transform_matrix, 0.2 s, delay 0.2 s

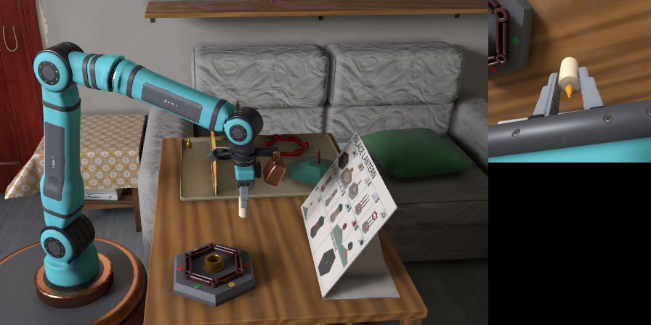R 675 -84 127, 0 1 -100, -29 96 1, 26. Base. Camera 944 -1379 931, -18 87 -46, 98 21 0
matrix: -0.958 -0.287 0.002 0.675 -0.287 0.958 0.007 -0.084 -0.003 0.006 -1.000 0.127; gripper: 0.026
base: 0.000 0.000 0.000

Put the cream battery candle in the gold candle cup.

matrix: -0.958 -0.287 0.001 0.651 -0.287 0.958 -0.001 -0.194 -0.001 -0.002 -1.000 0.128; gripper: 0.000
